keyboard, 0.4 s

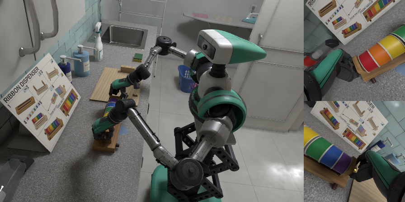R -106 735 988, -15 99 1, -99 -15 3, 10, tips 15 29 125, 15 65 126, 6 44 74, -10 40 66, -21 39 59. L -117 734 694, 10 99 0, 99 -10 -3, 11, tips 15 -28 124, 15 -66 126, 6 -43 74, -10 -40 66, -22 -39 60. Base. Camera 1725, 8 59 80, 99 -13 0

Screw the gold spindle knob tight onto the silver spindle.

R> x10 thumb 3 27 -12 index 5 -25 -13 middle 0 0 -3 ring 0 0 -3 little 1 0 -3 L> x11 thumb 2 -20 -8 index 4 21 -10 middle 0 0 -2 ring 0 0 -2 little 1 -1 -1
